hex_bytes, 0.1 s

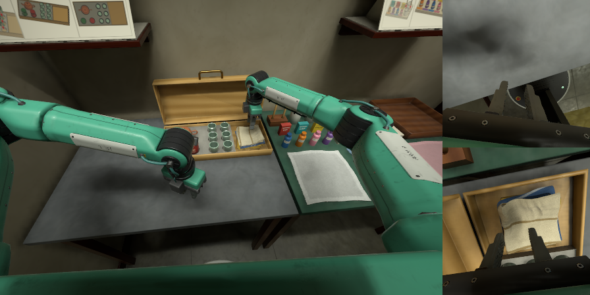R 141 536 623, 1 100 0, 11 0 -99, 40. L -101 494 246, -1 100 -1, 91 0 -41, 28. Base. Head -3 49. Camera 623, 0 75 66, 100 0 0

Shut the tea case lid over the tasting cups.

8198B57747FF7F177DA1E800800800800800800BE1800800800800800
